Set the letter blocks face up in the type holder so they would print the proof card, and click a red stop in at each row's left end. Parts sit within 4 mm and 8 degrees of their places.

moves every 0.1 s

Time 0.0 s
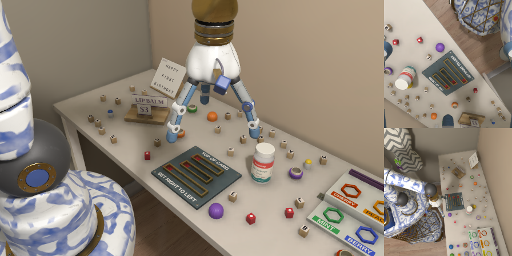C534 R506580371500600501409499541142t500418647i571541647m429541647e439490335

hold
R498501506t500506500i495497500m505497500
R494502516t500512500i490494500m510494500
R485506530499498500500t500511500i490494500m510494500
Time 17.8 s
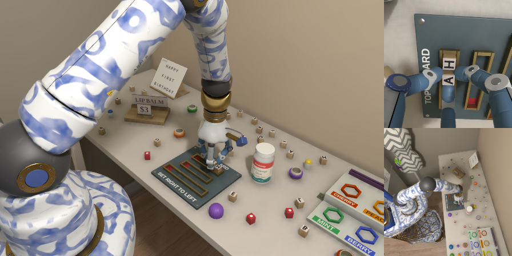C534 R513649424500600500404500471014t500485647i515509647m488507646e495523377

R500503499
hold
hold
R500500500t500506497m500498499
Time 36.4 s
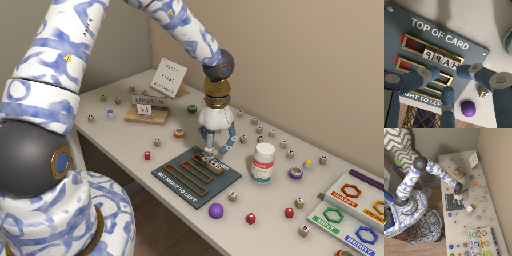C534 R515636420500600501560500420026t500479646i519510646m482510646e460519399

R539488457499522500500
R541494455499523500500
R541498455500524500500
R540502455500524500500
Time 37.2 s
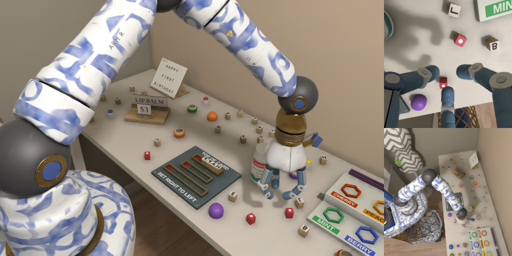C534 R550637382499600500493500400026t500479646i519510646m482510646e485526391

R535513461500520499500
R530513467500514499500
R521511476500508499500
R512509486
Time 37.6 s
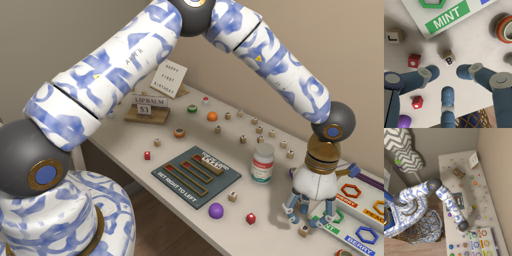C534 R562642369500600500474500403026t500479646i519510646m482510646e497534386

R506505494
R502501498
R500500499500500500500
hold
hold
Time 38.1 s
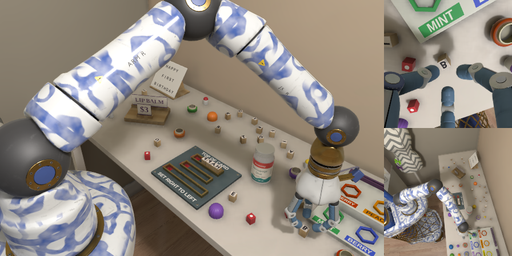C534 R563643368500600500474500403026t500479646i519510646m482510646e498536385

R502501502500501500500t500498500i502502500m498502500
R504504503500502500500
R504508503m498501500
R503511502500501500500
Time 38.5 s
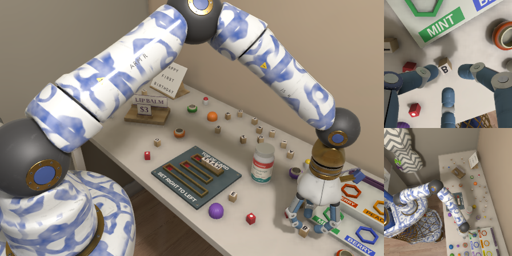C534 R564645369500600500472500404030t500477646i520512646m480512646e499538386

R502513501
R500515500
R500512500
R500507500
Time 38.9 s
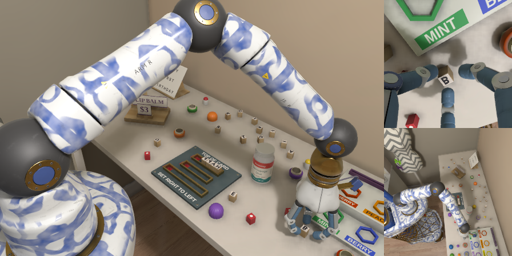C534 R565651369500600500472500404031t500477646i521512646m480512646e501541386

R500504500
hold
hold
hold
Rt500505500i496498500m504498500
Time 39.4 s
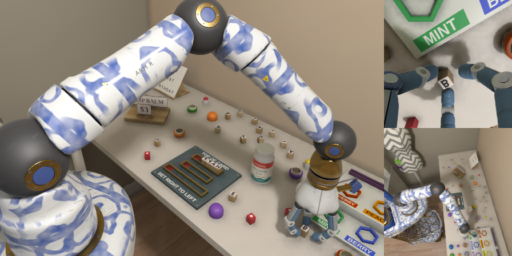C534 R565652369500600500472500404031t500477646i521512646m480512646e502542386

Rt500510500i491495500m509495500
Rt500511500i490494500m510494500
Rt500502500i495497500m505497500
Rt500501498i498499498m504497497
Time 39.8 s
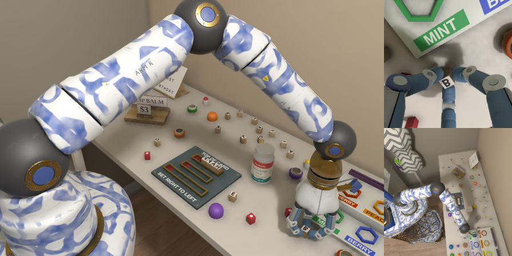C534 R565652369500600500472500404016t500484647i512507646m486509648e502542386

Rt500503497i498499497m505495495
R500494500
R500484500t500507498i496497498m505495497
R491477504500492500500i497498499
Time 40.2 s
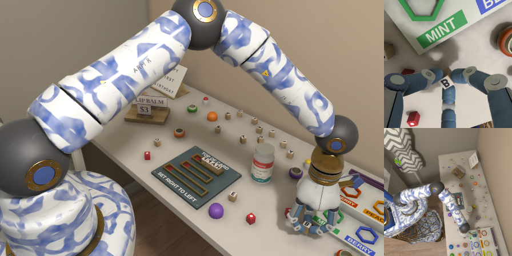C534 R564648370500600500473500404014t500484646i511506644m487509646e501540386

R477476512500478500500m505494498
R468481517500465500500m505494498
R468487516500456501500m506493497
R470492515500452501500
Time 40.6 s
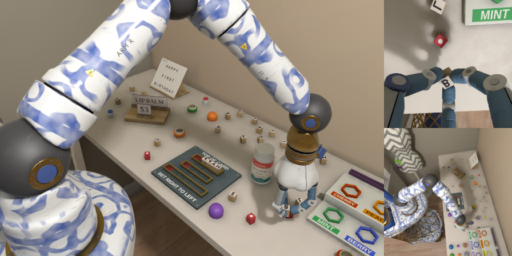C534 R551641376500600500528500404013t500485646i511506644m486509646e491527385

R471495515500450501500
R470496516499450501500m505493497e484481495
R470497516500450501500e485483494
R470497516500450501500
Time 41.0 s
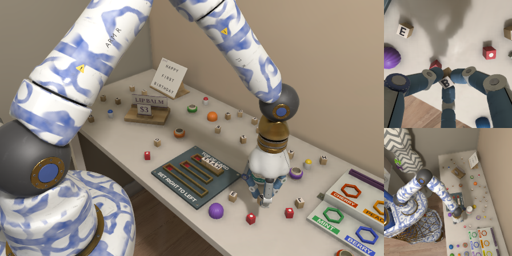C534 R538639383500600500586500449013t500485646i511506644m486509647e484518382

R470498515500450501500
R470499515500450501500
R470500515500451501500
R470500515500451501500
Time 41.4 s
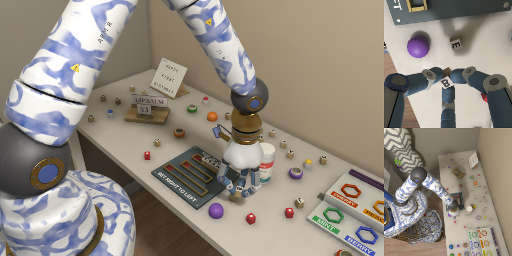C534 R525639389501600500598499521013t500485646i510506644m486509647e480512378

R470500516500450501500
R471502516500450501500
R471503515500451501500
R470504515500455501500
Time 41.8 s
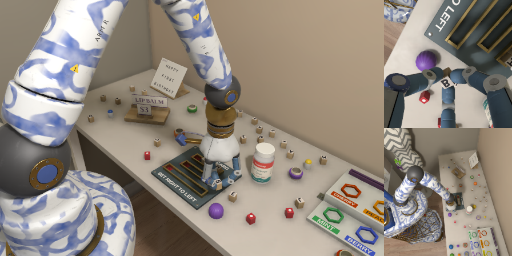C534 R512640396500600500557500582013t500485646i510506644m486509647e477508375

R471506515500463501500m505492497
R476507512500474501500
R483507508500487501500
R490505504i500499500m505494497
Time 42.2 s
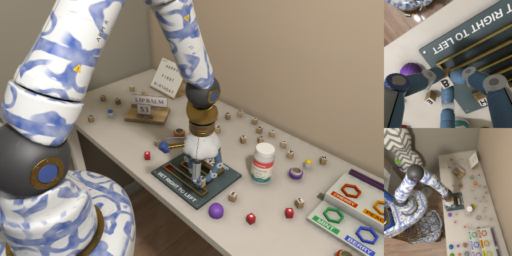C534 R503643400500600500528500596013t500484646i510506644m485508647e475508377

R496502502
R500500501500500500500
hold
hold
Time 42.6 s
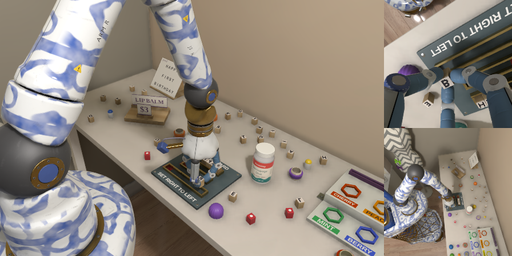C534 R503643401500600500527501596014t500485646i511506645m485508647e475509377

R501503500
R501507501
R502510500
R502511499
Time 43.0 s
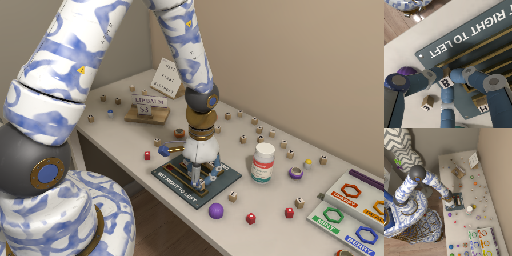C534 R503646401500600500528501596014t500485646i511506645m485508647e477510379

R501510499
R500508499
R500505499
R501503499
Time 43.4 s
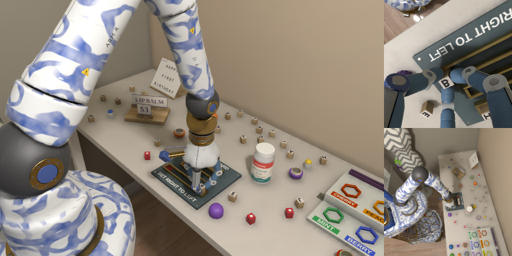C534 R504649400500600500528501596014t500485646i511506645m485508647e479513380

hold
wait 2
Rt500503499m503497498
Rt500501500i499500500m501500500
Rt500499500i501501500m499500500
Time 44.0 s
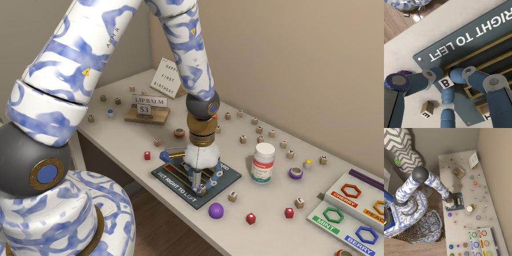C534 R504650400500600500528500596014t500484647i511506645m485509647e479513380

Rt500498500i502501500m498500500
Rt500498500i503501500m498501500
Rt500497499i503502500m497501499
Rt500497499i503502500
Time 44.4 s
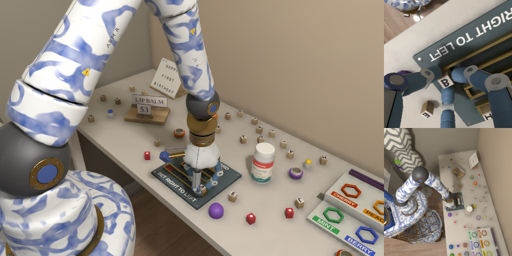C534 R504650400500600500528500596019t500482647i513507645m483510647e479513380

Rt500497500i503502501m498501500
Ri504502501m499501500
Ri503502501
R500495500i503502501
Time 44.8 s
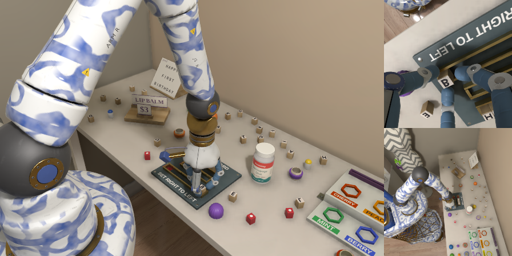C534 R504650400500600500528500596025t500479647i516509645m481511647e479513380

R500485500
R492475506
R478468516
R465468526
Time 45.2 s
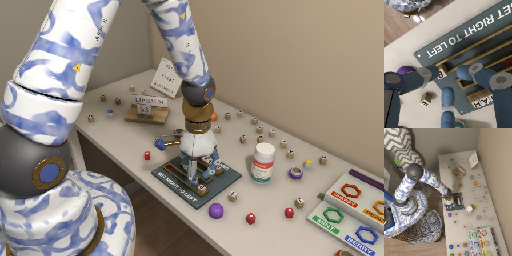C534 R499640403500600500528500596027t500479647i518511646m481511647e471507377

R456473532
R452479536500500500500
R451483537
R450485537
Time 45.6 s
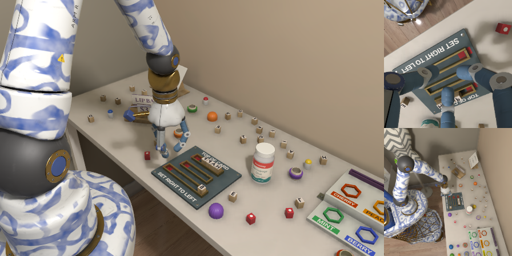C534 R480630418500600500528500596027t500479647i518511646m481511647e456502378

R450487537
R450489537
R450490537
R449491537
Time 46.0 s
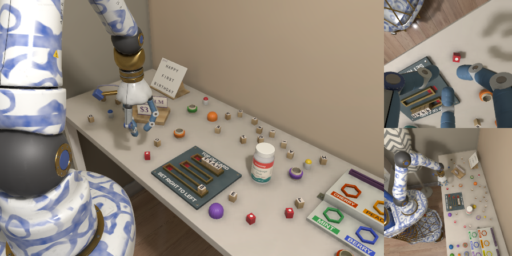C534 R458625434500600499528501596027t500479647i518511646m481511647e445503382

R449493537
R453495534
R460497529
R471498521
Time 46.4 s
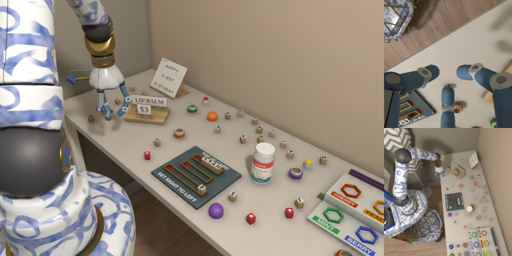C534 R438623449500600499528501596027t500479647i518511646m481511647e436507388

R482500513
R491500507
hold
hold
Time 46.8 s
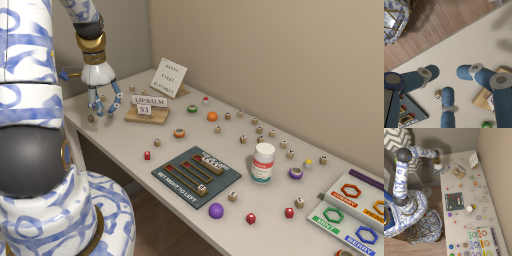C534 R432622453500600499528501596027t500479647i518511646m481511647e434509390

hold
hold
hold
B504503500
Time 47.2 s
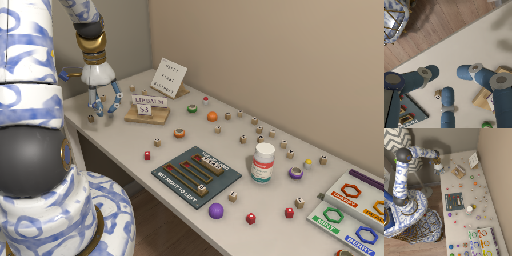C534 R433622452500600500528501596027t500479647i518511646m481511647e434509390

B512507500
R500501501 B520512500
B527516500
B533519500
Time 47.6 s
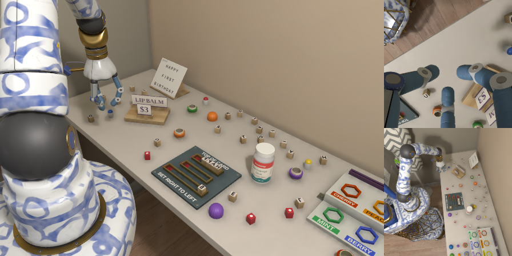C534 R431622463500600500528500596027t500479647i518511646m481511647e433509399

B538522500
B541524500
B542525500
B541524501
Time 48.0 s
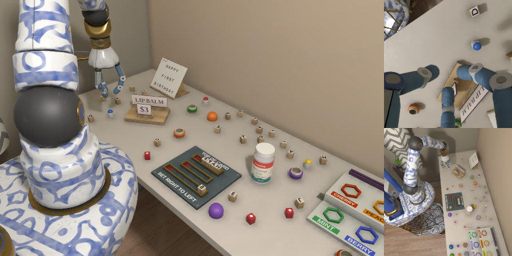C534 R429623484500600500528501596027t500479647i518511646m481511647e431509419

B538523501
B534520500
B528517500
B522513500
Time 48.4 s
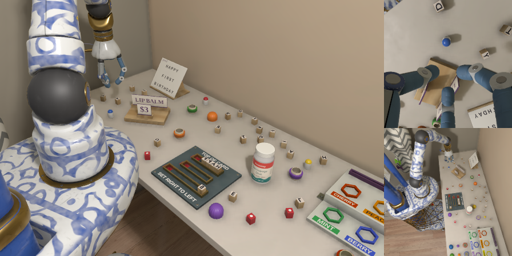C534 R427623500500600499527501596027t500479647i518511646m481511647e429509437

B514508500
hold
hold
hold
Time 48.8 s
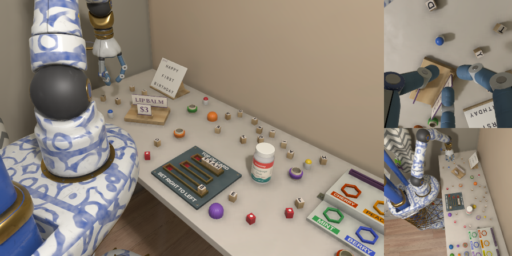C534 R427622502500600500527501596027t500479647i518511646m481511647e429509441

hold
hold
hold
R499505508500503500500
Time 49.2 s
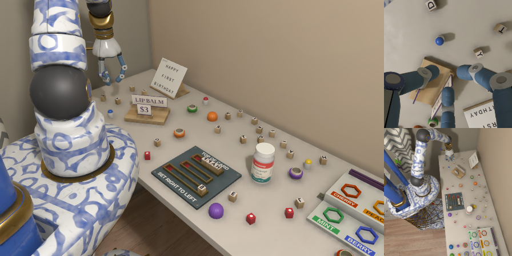C534 R427623503500600500528500596027t500479647i518511646m481511647e429509441

R498511517500509500500
R496523527500520500500
R495533533501528500500
R495537531501529500500
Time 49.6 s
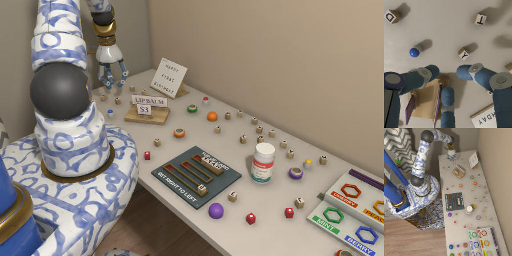C534 R425634515500600499556501583027t500479647i518511646m481511647e426519451

R497534523501525500500
R499525513501516500500
R500515506501507500500
R499506502
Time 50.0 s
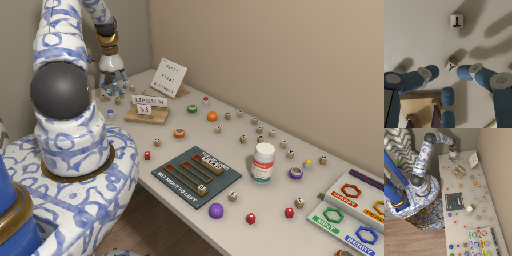C534 R425643520500600499572501570027t500479647i518511646m481511647e423529458

hold
R500500500
hold
R501501500t500498500i502501500m499501500
R500506500
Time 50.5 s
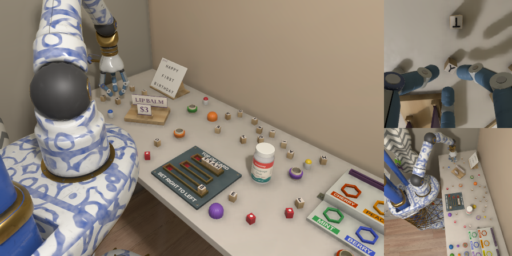C534 R425643520500600500572501570028t500478647i519511646m481511647e423530458

R500512500500501500500
R500516501
R500518500
R500514499
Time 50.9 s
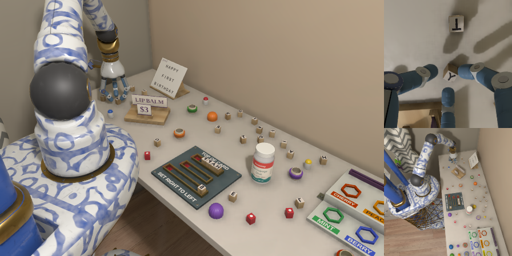C534 R425650521500600499572501569030t500477647i520512646m480512647e423534461

R500509500
hold
hold
hold
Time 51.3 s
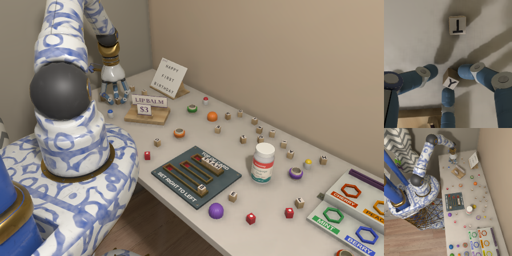C534 R425652521500600500572501569030t500477647i520512646m480512647e423535462

hold
R500499500500501500500t500503500i498499500m502498500
Rt500509500i494496500m507495500
Rt500512500i490494500m510494500
Rt500506500i490494500m507496500
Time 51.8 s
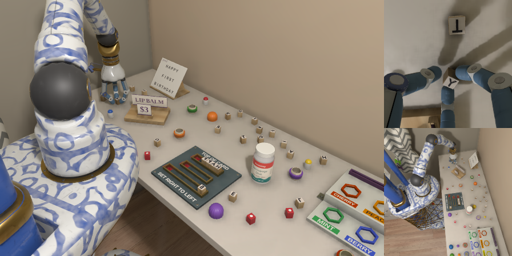C534 R425652521500600500573501569022t500482647i517510646m484509647e423535462

Rt500505500i498499500m503499500
Rt500502498i497499497m505498497
Rt500505497i493497495m509496495
hold
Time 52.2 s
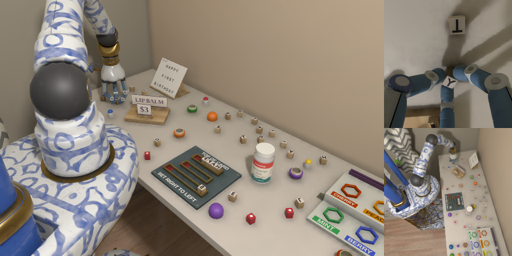C534 R425652521500600500573501569013t500488646i515507646m486507647e423535461

Rt500503498m508497496
R500498500
R501490500i493498497
R501481496500501500500t500503499
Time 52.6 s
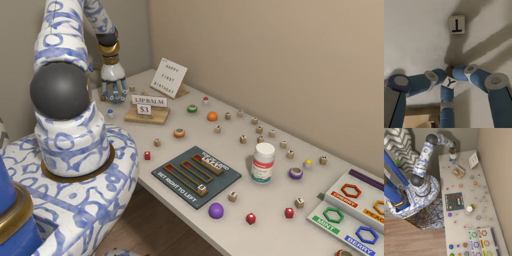C534 R425650521500600500573501569013t500488645i515507646m487506647e423534461

R504474480500503500500
R507471463500507500500
R511475450500513500500
R514482444500519500500
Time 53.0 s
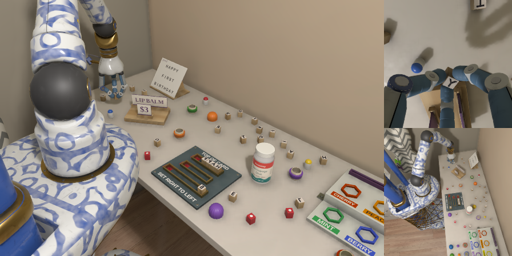C534 R427640507499600501580500560012t500489645i515507646m487506647e423519450

R516488441499523500500
R518492441499525499500
R522494442499525499500m508498496
R526496443499525500500
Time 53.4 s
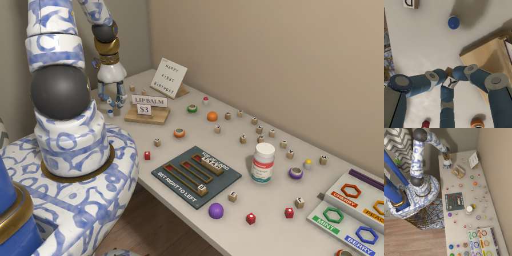C534 R435636482500600501596500529012t500489645i515507646m487506646e425506437

R532498447499525500500
R539499453499526500500i492499497
R547501464499526500500
R555502473498526500500
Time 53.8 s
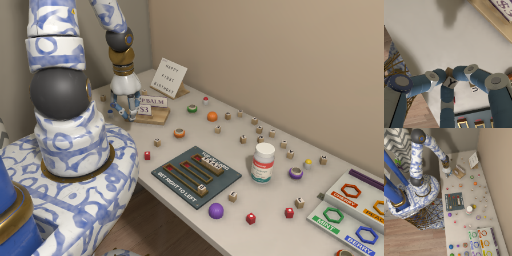C534 R451635462499600501600501491012t500489645i515507646m487506646e434501429

R558503476498525499500i493499497
R557504474499523499500
R555505470500522499500
R552506466500523499500i492498497m508499497
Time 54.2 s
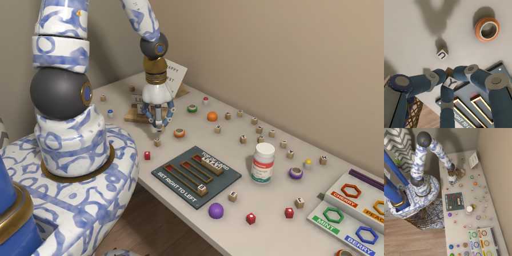C534 R476637451499600501590501456012t500489645i515507646m487506646e447502429

R549507462499523500500
R546508462499522500500
R542509470499516499500
R536509480500509499500t501501499
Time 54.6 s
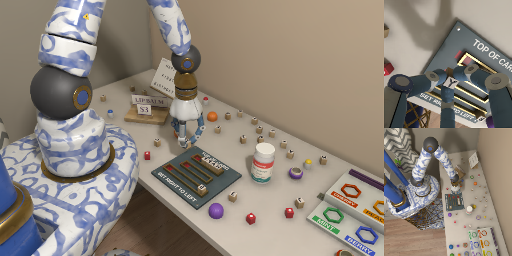C534 R496640436499600500572501431012t500489645i515507646m487507646e461505428

R525507489500504499500i492499497
R514504494
R506501498
hold
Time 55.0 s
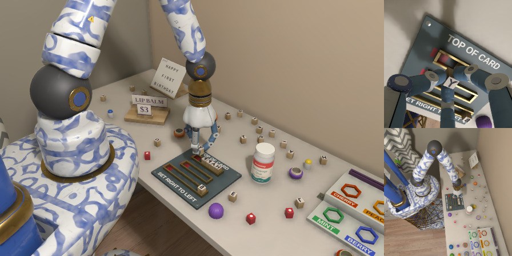C534 R503642432500600500570500428012t500489645i515508646m487507646e467508428

hold
hold
R500502503498500498500t501501500
R500505505497499496500t501501500
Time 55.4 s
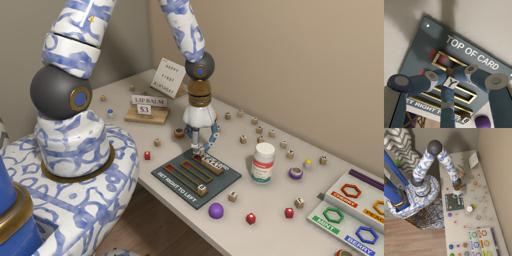C534 R503643433502600498570498429012t500489645i515508646m487507646e467508429

R500507504498499496500t501501500
R500508501
R500510499
R501510499t501501499
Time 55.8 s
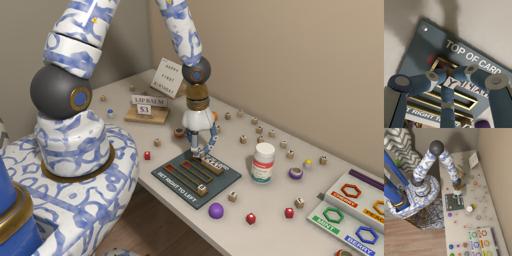C534 R503647433504600497570495429012t500489645i515508646m487507646e468510432

R501508499t501501499
R501506499
R501504500t501501500m509499496
R501503500t501501500
